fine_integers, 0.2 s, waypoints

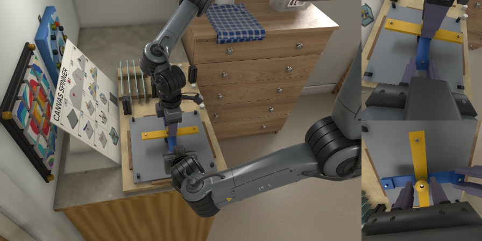R 275 -40 915, -1 0 -100, -9 100 0, 39. L 275 54 888, 0 -74 -67, -100 0 0, 27. Base. Camera 373 506 1572, -16 -65 -74, -98 19 4
27473,-3964,91475,1359,-31283,50,3938,27459,5394,88833,17302,-17320,7638,2736,0,0,0

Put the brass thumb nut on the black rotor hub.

27477,-3948,91467,1356,-31353,73,4010,27500,5438,88909,17250,-17241,7722,0,32,-23,-1
